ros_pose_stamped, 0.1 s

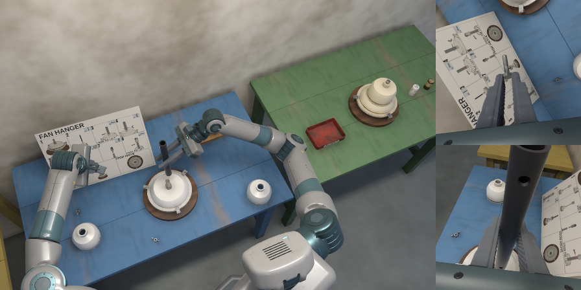R 656 -73 300, 26 78 -57, 95 -31 0, 25. L 769 130 363, 28 -28 -92, -65 65 -39, 12. Base. Camera 36 244 1655, 34 -34 -88, -68 -73 2
right_pose: {position: {x: 0.6564, y: -0.0727, z: 0.3005}, orientation: {x: -0.716, y: -0.522, z: -0.376, w: 0.271}}
right_gripper: {position: 0.0248}
left_pose: {position: {x: 0.7694, y: 0.1296, z: 0.3628}, orientation: {x: -0.373, y: 0.906, z: -0.184, w: 0.077}}
left_gripper: {position: 0.0119}
base: {forward: 0.0000, left: 0.0000, turn_left: 0.000}

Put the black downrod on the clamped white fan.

right_pose: {position: {x: 0.6455, y: -0.0533, z: 0.2814}, orientation: {x: -0.715, y: -0.522, z: -0.377, w: 0.273}}
right_gripper: {position: 0.0000}
left_pose: {position: {x: 0.7692, y: 0.1295, z: 0.3628}, orientation: {x: -0.373, y: 0.906, z: -0.184, w: 0.077}}
left_gripper: {position: 0.0000}
base: {forward: 0.0000, left: -0.0001, turn_left: 0.000}
